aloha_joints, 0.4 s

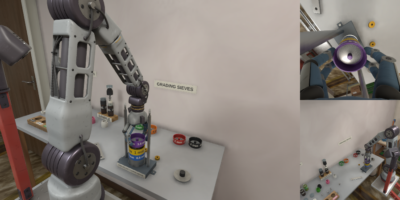R joints 3 4 138 0 38 24, 606 -17 158, 0 0 -100, 88 -47 -1, 68, tips 19 -42 146, 18 42 146, -18 40 146, -18 -41 146. Torso joints 430. Base. Camera 6 -414 599, 83 46 -32, 49 -87 3
[0.056, 0.069, 2.404, 0.007, 0.672, 0.425, 0.54, 0.019, -0.042, 0.146, 0.018, 0.042, 0.146, -0.018, 0.040, 0.146, -0.018, -0.041, 0.146, 0.430, 0.000, 0.000, 0.000]

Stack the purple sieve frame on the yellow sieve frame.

[0.056, 0.102, 2.422, 0.007, 0.620, 0.424, 0.42, 0.019, -0.032, 0.145, 0.018, 0.027, 0.144, -0.018, 0.027, 0.145, -0.018, -0.028, 0.145, 0.430, 0.000, 0.000, 0.000]
